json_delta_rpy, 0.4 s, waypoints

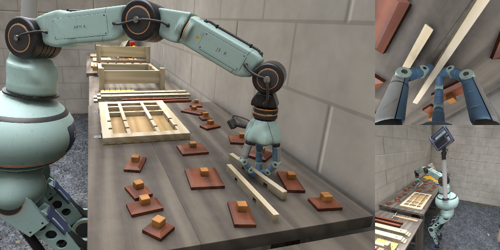R 535 -420 18, 0 -1 -100, 100 10 0, 8, tips 0 -17 145, 6 7 141, -5 7 141. Base. Camera 129 -1072 388, 29 90 -32, 96 -29 4

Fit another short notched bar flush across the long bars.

{"arm": {"position": {"x": 0.0, "y": 0.1, "z": 42.9}, "grip": 0.00, "thumb": {"thumb_x": 0.0, "thumb_y": 21.0, "thumb_z": -11.0}, "index": {"index_x": -16.0, "index_y": -13.0, "index_z": -13.0}, "middle": {"middle_x": 16.0, "middle_y": -13.0, "middle_z": -13.0}}, "base": {"forward": -0.2, "left": -0.2, "turn_left": 0.0}}
